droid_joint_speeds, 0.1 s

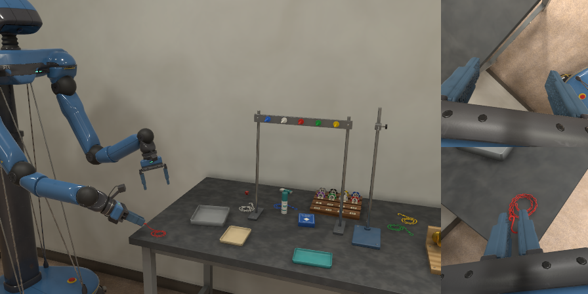R joints -7 31 57 46 -51 114, 735 -7 58, 55 63 -55, 79 -60 9, 15. L joints 6 22 98 2 -105 128, 596 260 98, 25 -1 -97, -71 -68 -17, 94. Torso joints 631. Base. Camera 1742 -1086 742, -50 83 -26, 86 51 0

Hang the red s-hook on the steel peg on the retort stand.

[-0.02, -0.04, 0.43, -0.28, -0.25, -0.30, 0.86, 0.00, 0.00, 0.01, 0.00, 0.00, 0.00, 0.00, 0.000, 0.000, 0.000, 0.00]
